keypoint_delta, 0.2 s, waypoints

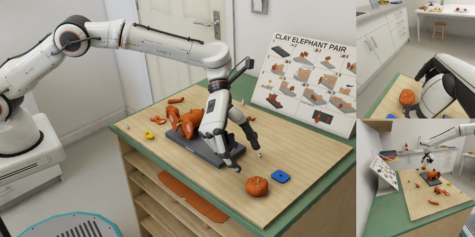R 121 602 762, 50 82 -28, -65 14 -74, 50, tips 21 18 177, 21 115 178, 9 62 105, -14 57 94, -30 56 84. Base. Camera 730, -6 52 85, 99 11 0

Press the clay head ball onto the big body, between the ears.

R512533499497499476506483478t500500500i500500500m500500500r500500500l500500499 B500500500
